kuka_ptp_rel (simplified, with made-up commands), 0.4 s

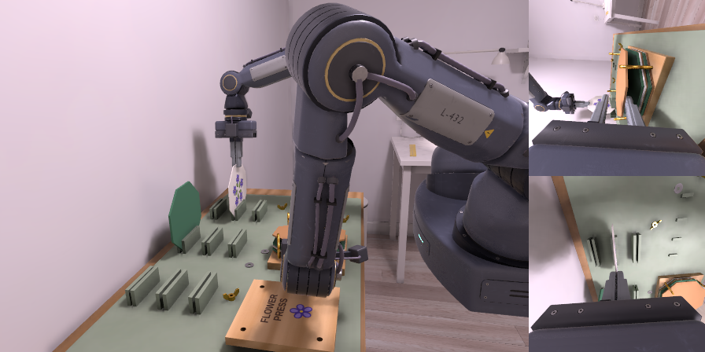R joints -5 57 -15 50 1 73 -93, 644 -213 991, 0 15 -99, -100 0 0, 1. L joints 23 57 -2 113 72 61 -85, 404 76 909, 16 -96 -23, 0 23 -97, 30. Torso joints 572. Base. Camera 299 776 1252, 25 -93 -28, -97 -24 -5

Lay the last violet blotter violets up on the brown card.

R: PTP_REL {A1 -0.26, A2 -0.49, A3 0.04, A4 -0.93, A5 -0.11, A6 1.45, A7 0.22}
R: GRIP(0.0)
L: PTP_REL {A1 -2.20, A2 -2.37, A3 -0.60, A4 1.72, A5 1.05, A6 -4.18, A7 0.15}
